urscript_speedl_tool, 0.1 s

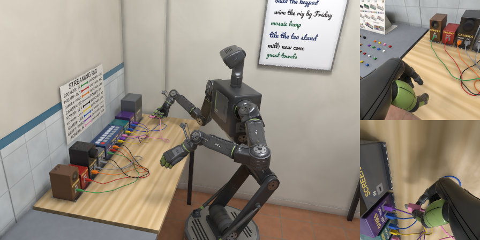R -159 945 2106, -76 23 -61, 10 96 25, 0, tips 17 37 124, 17 57 125, 6 45 63, -10 43 56, -22 41 51. L -37 845 1322, -29 87 39, 81 1 58, 10, tips 15 -29 124, 15 -65 126, 6 -43 74, -10 -40 66, -21 -39 59. Base. Camera 1826, 2 42 91, 100 -4 0

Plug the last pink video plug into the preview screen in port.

speedl(in_tool([0.056, 0.029, 0.056, 0.55, 0.13, 0.41]), a=5) # right
rq_move(255) # right
set_thumb([0.000, 0.000, 0.000]) # right
set_index([0.000, 0.000, 0.000]) # right
set_middle([0.000, 0.000, 0.000]) # right
set_ring([0.000, 0.000, 0.000]) # right
set_little([0.000, 0.000, 0.000]) # right
speedl(in_tool([0.000, 0.000, 0.000, 0.00, 0.00, 0.00]), a=5) # left
rq_move(229) # left
set_thumb([0.000, 0.000, 0.000]) # left
set_index([0.000, 0.000, 0.000]) # left
set_middle([0.000, 0.000, 0.000]) # left
set_ring([0.000, 0.000, 0.000]) # left
set_little([0.000, 0.000, 0.000]) # left
set_base([0.000, 0.000, 0.00])
